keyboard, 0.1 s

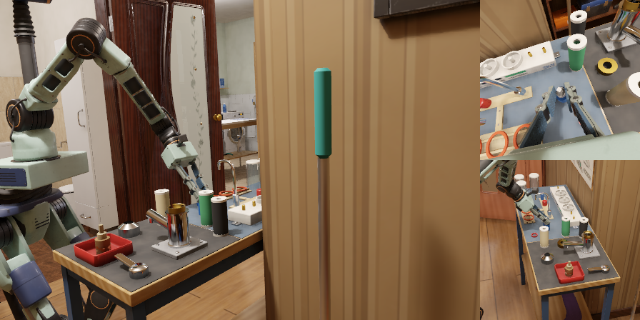R -136 298 1130, 47 76 -45, -68 -1 -73, 20. Camera 365, -1 17 99, 100 5 0

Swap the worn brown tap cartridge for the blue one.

> r7 e1 x11
